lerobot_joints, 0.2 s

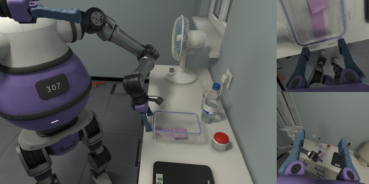R joints 73 17 -35 125 -119 64 46, 394 49 1396, 38 92 -7, 87 -38 -31, 100. L joints 24 49 -46 123 -147 100 97, 398 298 875, 23 22 -95, 71 -71 0, 84. Torso joints 307. Camera 855 -135 1483, -63 51 -58, 63 78 0
{"right_j1.pos": 72.7, "right_j2.pos": 16.6, "right_j3.pos": -35.4, "right_j4.pos": 125.3, "right_j5.pos": -119.0, "right_j6.pos": 63.7, "right_j7.pos": 46.2, "right_grip.pos": 100, "left_j1.pos": 23.8, "left_j2.pos": 49.5, "left_j3.pos": -46.4, "left_j4.pos": 122.9, "left_j5.pos": -147.4, "left_j6.pos": 100.2, "left_j7.pos": 96.8, "left_grip.pos": 84, "t1.pos": 306.6}

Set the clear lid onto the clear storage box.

{"right_j1.pos": 72.7, "right_j2.pos": 16.7, "right_j3.pos": -35.4, "right_j4.pos": 125.3, "right_j5.pos": -119.0, "right_j6.pos": 63.7, "right_j7.pos": 46.2, "right_grip.pos": 100, "left_j1.pos": 23.8, "left_j2.pos": 49.5, "left_j3.pos": -46.4, "left_j4.pos": 122.8, "left_j5.pos": -147.5, "left_j6.pos": 100.2, "left_j7.pos": 96.8, "left_grip.pos": 100, "t1.pos": 306.6}
